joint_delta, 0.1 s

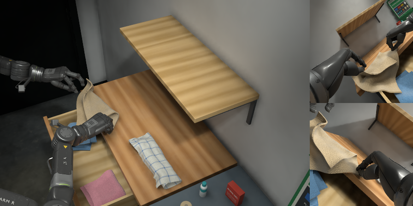R joints 65 31 -79 106 -4 -56 74, 586 -9 796, 51 19 -84, 79 29 55, 0, tips 15 45 123, 24 48 125, 7 49 125, -10 43 56, -22 42 51. L joints 47 69 -54 126 7 -28 65, 525 192 864, 56 -29 -77, -69 35 -63, 9, tips 13 -44 124, 24 -50 125, 6 -87 125, -10 -40 66, -21 -39 60. Torso joints 190. Base. Camera 348 -911 1771, 32 66 -68, 89 -45 -1

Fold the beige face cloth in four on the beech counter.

R499499499497500502501501t502516492i496490495m499490494r500500500l500500501 L532463487494523440479499t502501501i500500500m500505500r500500500l500500500 B500500500
